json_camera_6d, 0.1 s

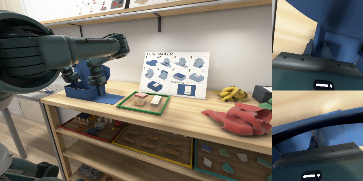R -238 24 864, 8 89 44, 91 11 -40, 2. L -420 -23 933, 18 73 67, 92 12 -38, 31. Base. Camera 321, -3 -94 -34
{"right": {"position": [-0.238, 0.024, 0.864], "rotation": [0.403, -0.437, 0.804, 0.912, 0.113, -0.395], "gripper": 0.002}, "left": {"position": [-0.420, -0.023, 0.933], "rotation": [0.353, -0.678, 0.644, 0.918, 0.120, -0.377], "gripper": 0.031}, "base": [0.000, 0.000, 0.000]}

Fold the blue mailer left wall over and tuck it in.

{"right": {"position": [-0.240, 0.038, 0.867], "rotation": [0.385, -0.445, 0.809, 0.919, 0.103, -0.381], "gripper": 0.000}, "left": {"position": [-0.419, -0.011, 0.942], "rotation": [0.342, -0.730, 0.592, 0.915, 0.116, -0.387], "gripper": 0.021}, "base": [0.000, 0.000, 0.000]}
